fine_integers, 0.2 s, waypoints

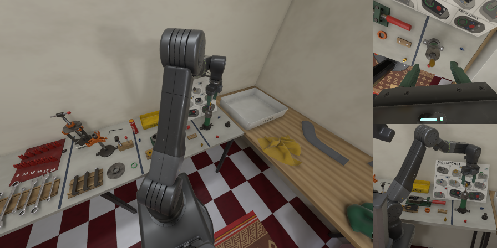R 474 -423 248, 0 0 -100, 52 -85 0, 70. Camera -78 -31 719, 64 -25 -72, -36 -93 0
47401,-42268,24766,-30230,-8487,-14,7000

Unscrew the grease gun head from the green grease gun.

47275,-41950,20277,-30710,-6489,-1,6384
